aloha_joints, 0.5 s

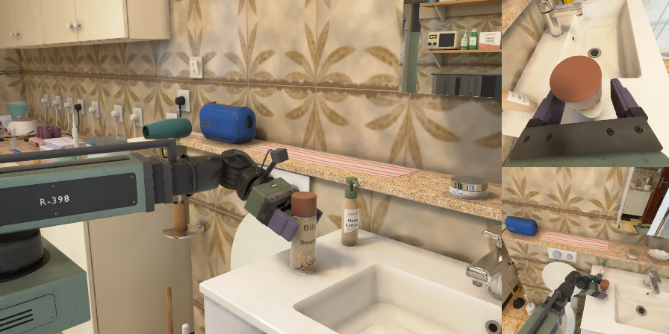R joints 14 17 25 -61 -68 78, 512 -265 979, 18 -87 -45, -98 -20 0, 76. Torso joints 592. Base. Camera -111 -835 1287, 64 73 -23, 75 -66 -1
[0.239, 0.017, 0.025, -1.059, -1.179, 1.358, 0.81, 0.592, 0.000, 0.000, 0.000]

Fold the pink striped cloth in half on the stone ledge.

[0.239, 0.017, 0.025, -1.060, -1.179, 1.359, 0.81, 0.649, 0.000, 0.000, 0.000]
